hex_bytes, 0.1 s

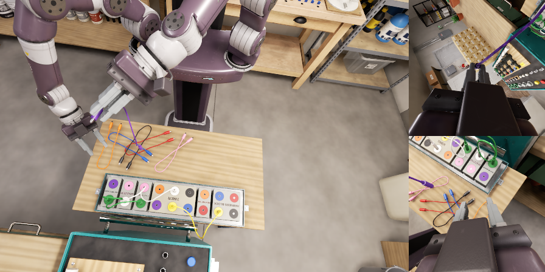R -315 731 271, 39 79 -47, -79 2 -61, 44. L -170 374 217, -70 43 -56, 63 75 -22, 11. Base. Camera 873, 10 90 42, 99 -11 0

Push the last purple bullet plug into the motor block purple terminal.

8048028127FC8057F886F8067EF8138097FF7F1FFF800800800
